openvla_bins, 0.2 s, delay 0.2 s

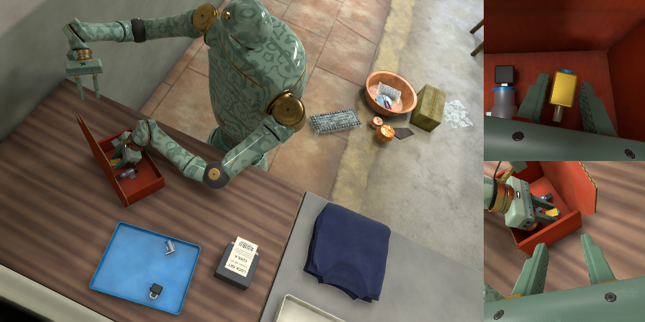R -530 -228 1204, 9 96 26, -95 16 -27, 39. L -472 2 1295, -70 51 49, -34 -85 40, 37. Base. Camera 1226, 18 -47 -86

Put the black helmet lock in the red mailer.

128 128 128 128 128 128 91 130 126 126 128 128 128 86 128 128 128
